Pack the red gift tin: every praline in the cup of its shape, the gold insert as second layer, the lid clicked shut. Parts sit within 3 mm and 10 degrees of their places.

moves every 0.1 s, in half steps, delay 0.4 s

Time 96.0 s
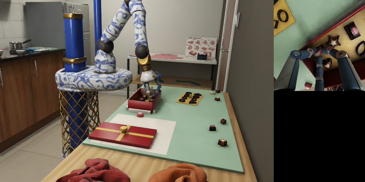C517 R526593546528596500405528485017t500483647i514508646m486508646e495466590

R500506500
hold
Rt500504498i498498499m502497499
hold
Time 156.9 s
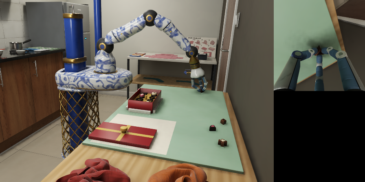C517 R607596593534594503592466519014t500485647i514508646m487507647e521489601

Rt500497500i501501500
hold
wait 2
R500500500500500502500
R500500500501500506500
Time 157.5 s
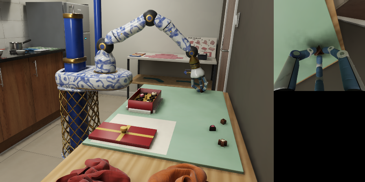C517 R607596593534594503592466519021t500481647i516510647m484509647e521489601

R502500500499502512500
R504500499499504520500
R506502501497504528500
R506502499496504534500
R506502501496504532500
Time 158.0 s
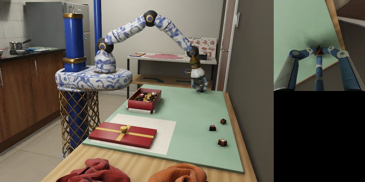C517 R607596593531595503593469519022t500481647i516510647m484509647e521490601

R504502501498504524500
R502502499498504516500
hold
R500500500
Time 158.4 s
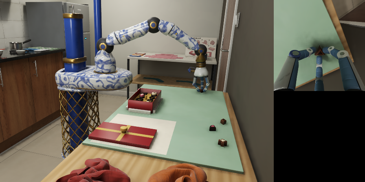C517 R608596593511599501598489517022t500481647i516510647m484509647e527500604

hold
hold
R501500502500488500500
R501498502500480500500
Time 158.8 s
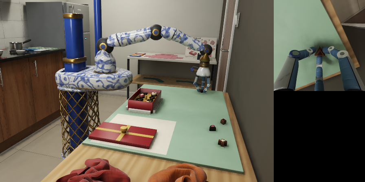C517 R608596593501600500599499515022t500481647i516510647m484509647e531510605

R501498502500486500500
hold
hold
hold
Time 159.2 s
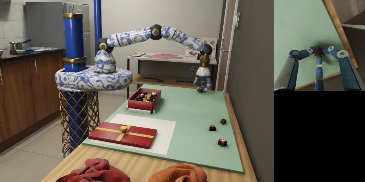C517 R608596593501600500598499520022t500481647i516510647m484509647e531510605

Rt500506500i496497500m506497500
hold
Rt500506499i496497500m506497499
Rt500502499i499499499m503498498
Rt500504498i496497498m505497497
hold
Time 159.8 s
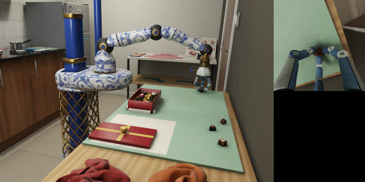C517 R608596594501600500597499524020t500482647i516510647m484509647e531510605

R498494500
R498482500i496498498
R495462497500502500500
R483444492500506502500
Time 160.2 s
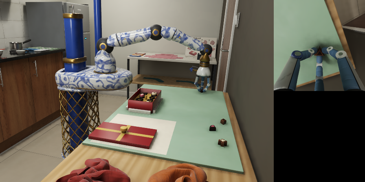C517 R608596594501600500597499524015t500485647i514508647m487508647e531510605

R460438480501514502500
R428448466501524502500
R401462456501536504500
R390474451501548506500
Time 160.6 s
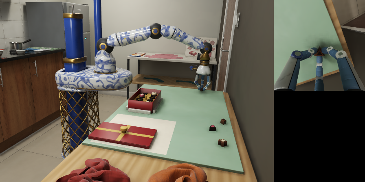C517 R608592593501600500597499523014t500485647i514508647m487508647e530507605

R389484449501554506500
R387490448503556507500
R387492448503556507500
R387494447503556507500
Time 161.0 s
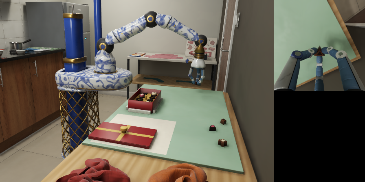C517 R597582588500600500599500510014t500485647i514508647m487508647e521489603

R387496447504558507500
R387496448505558505500
R387498448505556505500
R387500448505556505500
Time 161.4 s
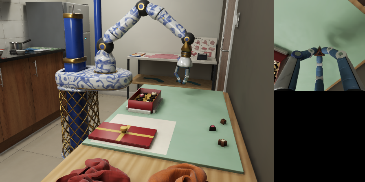C517 R573579577497600502596503471014t500485647i514508647m487508647e508474601

R389502447505554503500
R391502449505550503500i495499498m504496498
R400506456503544503500
R415512461503532503500
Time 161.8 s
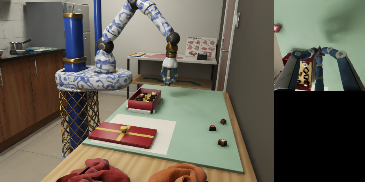C517 R546578565496600508572508431014t500485647i514508647m487508647e497465598

R441520474501520502500
R469528484500510502500
R487530495500504502500
R496524499
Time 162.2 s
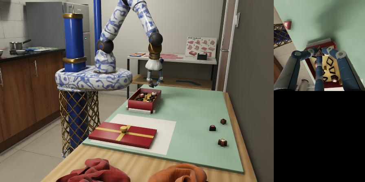C517 R523579554499599513541512410014t500485647i513508647m487507647e488461593

R500514500i497497498m505497498
hold
hold
hold
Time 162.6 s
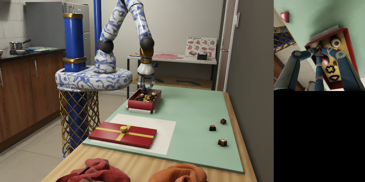C517 R514584550500599513532513406014t500485647i513509647m487507647e488462589

R500500500500502500500
R500502500500504500500e507502504
R500504500
R500506500
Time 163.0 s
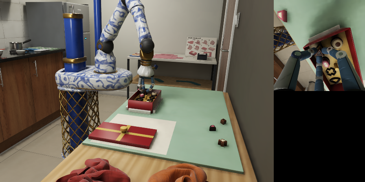C517 R514587550499599514532513406014t500485647i514508646m487507647e489463588

R500506500
R500506500
hold
hold
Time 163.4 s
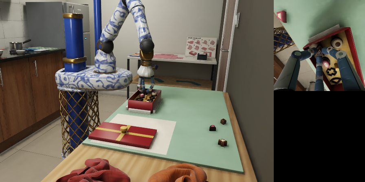C517 R514587550499599514530513406014t500485647i514508646m487507647e490464588

hold
Rt500502499i498499499m502499499
Rt500499500i499500500m500499500
Ri501500500m499500500
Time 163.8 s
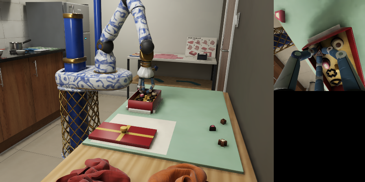C517 R514588550499599514530513406014t500485647i514508646m487507647e490464588

Rt500498500i502501500m498501500
Rt500498500i502501500
Rt500497500i503502500m498502500
Rt500493500i506504500m493504500
Ri504503500m494504499
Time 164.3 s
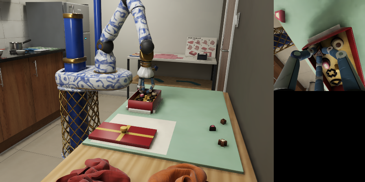C517 R514588550499599514530513406017t500483647i514508647m486508648e490464588

Rt500496499
Rt500499499
hold
hold
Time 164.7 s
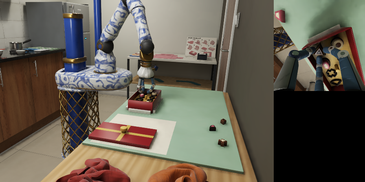C517 R514588550499599514530513406026t500478647i519511647m482510647e490464588

R500490500m501500500
R500474500
R503456503
R511442505500498500500
R533440516499494498500
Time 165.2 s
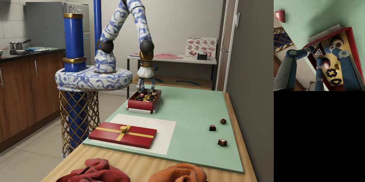C517 R514588550499599514530513406031t500476646i520512647m479512647e490464588

R564452532497490497500
R590468544495484497500
R603480551493480496500
R606488554493478496500
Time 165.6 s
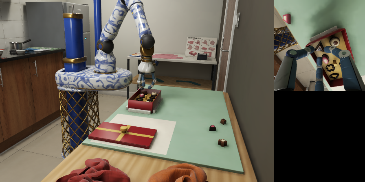C517 R515580551499599513531513406031t500476646i520512647m480512647e486461592

R608492555493476496500
R608496555491476494500
R608498555491476494500
R606500554491476496500
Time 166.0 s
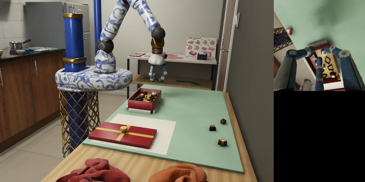C517 R532572559500600509541508409031t500476646i520512647m480512647e487459599

R605502552491476496500
R596506547493476496500
R577512539493478496500
R555518527493484496500
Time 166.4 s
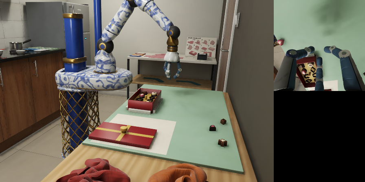C517 R556571571502600503557502418031t500476646i520512647m480512647e496464604

R531520518495490497500
R513514507499494498500
R504506501
hold
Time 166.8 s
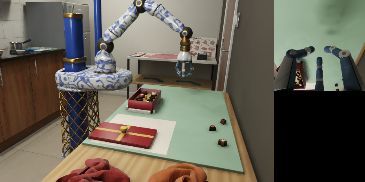C517 R576572581503600497570496429031t500476646i520512647m480512647e507471609

hold
hold
hold
R500500500 B500498500
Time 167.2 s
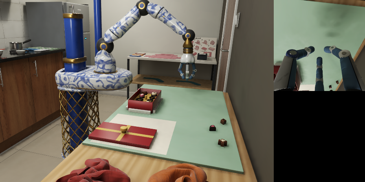C517 R580575584505600496574494433031t500476646i520512647m480512647e510474610

B500494500
B500487500
B500479500
B500472500
B500466500
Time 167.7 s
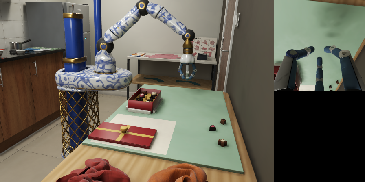C517 R580575583505600496574494433031t500476646i520512647m480512647e510474610

B500460500
B500454500
B500449499
B500445499
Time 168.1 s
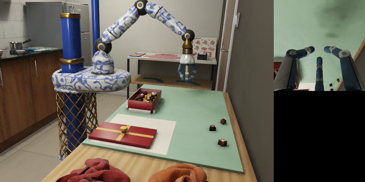C517 R578575574505600496574493433031t500476646i520512647m480512647e507474602

B500442500
B500440500
B500438500
B500437500
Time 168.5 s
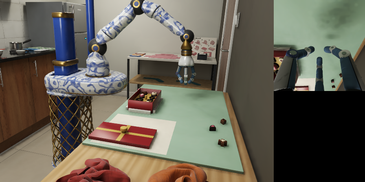C517 R572575554505600496573494432031t500476646i520512647m480512647e502474583

B500436500
B500437500
B500438500
B500441499
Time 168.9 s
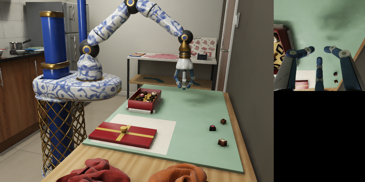C517 R565575532505600496573494432031t500476646i520512647m480512647e495474559

B500444499
B501448500
B501452500
B500457500
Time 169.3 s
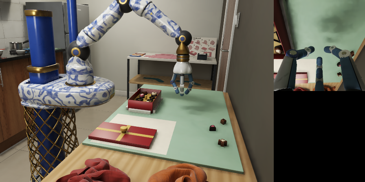C517 R557575503505600496573494432031t500476646i520512647m480512647e487474532

B500463500
B500470500
B500476500
B500483500
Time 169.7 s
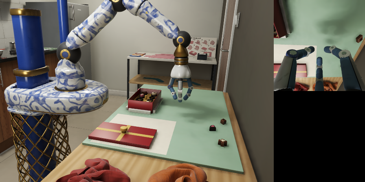C517 R551575481505600496573494432031t500476646i520512647m480512647e481474510

B500490500
hold
hold
hold
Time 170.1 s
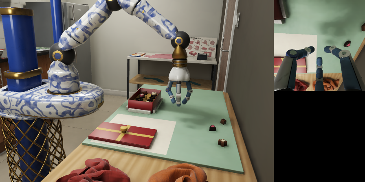C517 R547575470505600496573494432031t500476646i520512647m480512647e477474497

hold
R507486497
R520474494
R549476485498500500500
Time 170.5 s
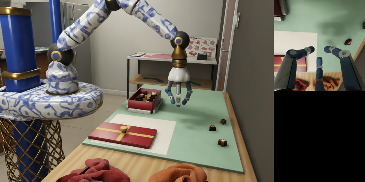C517 R547575468505600496573494432031t500476646i520512647m480512647e476474495

R580486474497500497500
R600504468
R604520467497500497500
R600542470497500495500
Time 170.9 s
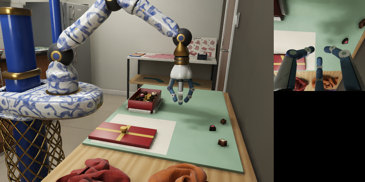C517 R550571467505600495573493432031t500476646i520512647m480512647e477474495

R586558475497498495500
R556566482497498495500
R529566490497500495500
R513550497497500495500
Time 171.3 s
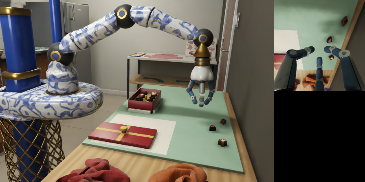C517 R571573461506600493573491433031t500476646i520512647m480512647e489491490

R506534499
R502518500
hold
hold
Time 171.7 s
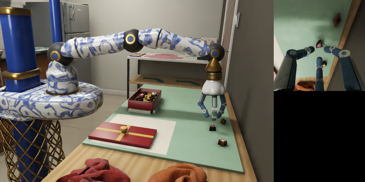C517 R581586458508599491573488433031t500476646i520512647m480512647e498515485

hold
R500504500500498500500
R500512498
R500518498500498500500
R502522500500498500500
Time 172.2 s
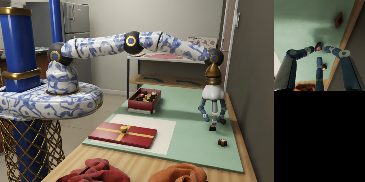C517 R581590458509599491574487433031t500476646i520512647m480512647e498517485

R502522500500498500500
R500520500
hold
R500502500
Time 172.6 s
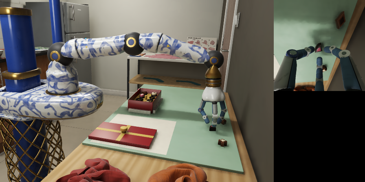C517 R582592458509599491574487434031t500476646i520512647m480512647e498519485

R500500500
hold
hold
Rt500502500i498498500m502498500
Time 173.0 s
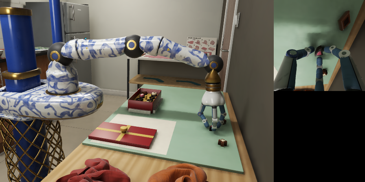C517 R582596458509599491575487435031t500476646i520512647m480512647e499521485

Rt500504500i496497500m504497500
Rt500504500i496497500
Rt500504500i495497500m504497500
Rt500504500i495497500m504498500
Rt500504500i495497500m504498500
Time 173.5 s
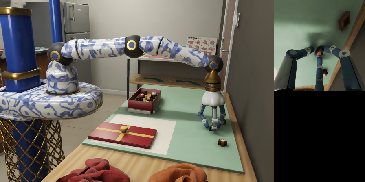C517 R582596458509599491575487435030t500476646i520512647m480512647e499521485

Rt500499500i499500500m505498500
Rt500502499i496498498m504498498
R500498500
R500488500m502499498
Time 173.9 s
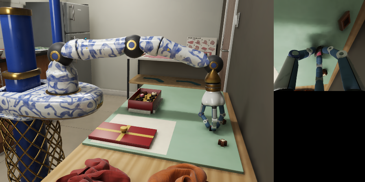C517 R582596458509599491575487435020t500481646i515508647m484509647e499521485

R498474500t500503499
R491456504500502500500i497498498m502498499
R482442514500506500500
R457442533498514501500
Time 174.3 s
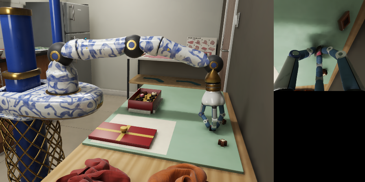C517 R582596458509599491575487435018t500481647i514508647m486508647e499521485

R430454551498522501500
R413466564498530501500
R406478566497536503500
R406486568497540503500
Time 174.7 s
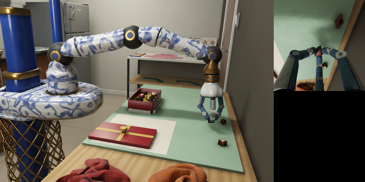C517 R579586460509599490573487433017t500482647i514508646m485508647e497512486

R405490570497542503500
R405492570497542505500
R406494568499542506500
R406496568499542506500
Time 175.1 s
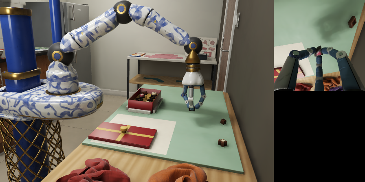C517 R561580473506599487556486418017t500482647i514508646m485508647e487487500

R406498568499542506500i498497499
R408500569499542506500
R408500569499540506500
R410502567499538506500
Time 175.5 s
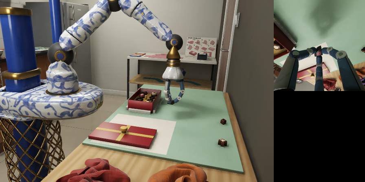C517 R540578487500599485528486405017t500482647i514508646m485508647e475474512

R413504564499534506500
R428510553499528504500
R443516540499520504500
R467526525
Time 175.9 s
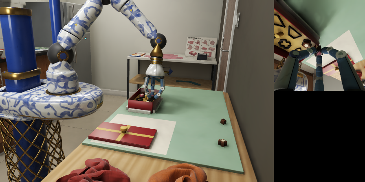C517 R520578502492599485500485401018t500482647i514507647m486508647e464466521

R485530511501504502500
R495526503
R500518500
hold
